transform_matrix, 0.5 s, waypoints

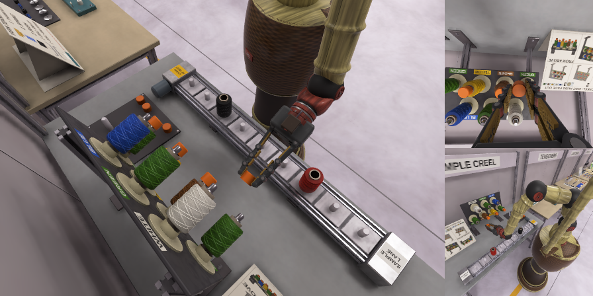R 459 511 252, 86 34 -37, -39 92 -8, 31. Base. Camera 617 723 820, -19 -47 -86, -91 41 -2
matrix: -0.317 -0.392 0.864 0.459 -0.214 0.917 0.337 0.511 -0.924 -0.078 -0.375 0.252; gripper: 0.031
base: 0.000 0.000 0.000

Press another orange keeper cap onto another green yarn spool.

matrix: -0.203 -0.303 0.931 0.479 -0.068 0.953 0.295 0.579 -0.977 -0.003 -0.214 0.276; gripper: 0.018
